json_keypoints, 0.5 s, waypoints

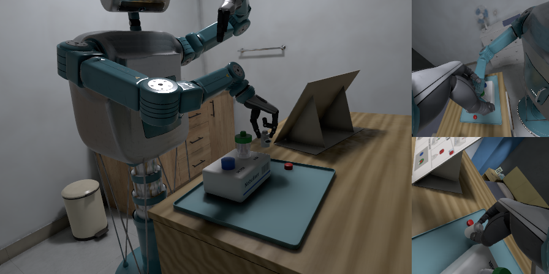R 480 96 124, 0 0 -100, 91 41 0, 12, tips 15 27 124, 15 63 125, 7 44 66. L 311 134 436, -24 -11 -97, -40 92 0, 41, tips 15 -8 125, 15 -86 126, 6 -43 74. Base. Camera 783 -711 406, -53 79 -31, 84 53 -8
{"right": {"points": [480.5, 95.7, 244.3, 465.5, 89.7, 124.4, 494.7, 102.8, 124.3], "thumb": [15.2, 26.7, 124.0], "index": [15.2, 63.3, 125.1], "middle": [6.9, 44.4, 66.0]}, "left": {"points": [339.9, 147.1, 551.9, 298.9, 162.5, 436.0, 323.6, 106.3, 436.1], "thumb": [15.5, -8.1, 124.6], "index": [14.8, -85.5, 125.6], "middle": [6.5, -43.5, 74.0]}, "base": [0.0, 0.0, 0.000]}

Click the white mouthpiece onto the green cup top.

{"right": {"points": [461.8, 80.5, 305.0, 454.0, 74.4, 185.0, 467.9, 88.8, 185.0], "thumb": [19.1, 60.6, 110.2], "index": [22.1, 30.2, 109.1], "middle": [6.9, 44.4, 62.4]}, "left": {"points": [340.0, 147.0, 551.9, 298.9, 162.6, 436.1, 323.7, 106.1, 436.1], "thumb": [15.7, -7.8, 124.6], "index": [14.8, -85.7, 125.6], "middle": [6.5, -43.5, 74.1]}, "base": [0.0, 0.1, 0.000]}
